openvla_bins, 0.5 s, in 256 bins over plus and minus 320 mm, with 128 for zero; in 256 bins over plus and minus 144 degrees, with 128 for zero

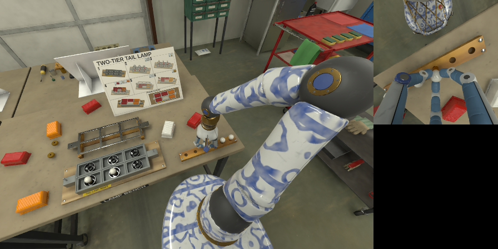R 86 93 739, 0 61 79, -78 -49 38, 18, tips 0 -16 145, 15 8 145, -15 9 146. Base. Camera 1547, 0 -61 -79

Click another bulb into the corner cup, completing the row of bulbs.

98 119 103 128 128 128 4 128 129 127 126 127 127 129 128 127 128 128 128
